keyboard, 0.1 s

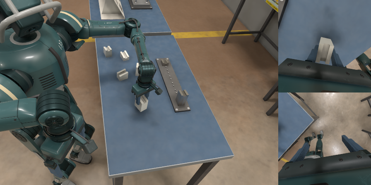R -141 564 255, 0 100 0, -32 0 -95, 110. L 87 832 674, 0 100 -2, -81 -1 -59, 40. Base. Camera 1813, 7 75 66, 100 -9 0

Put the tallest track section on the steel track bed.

L> d13 r10 w7 q9 x5
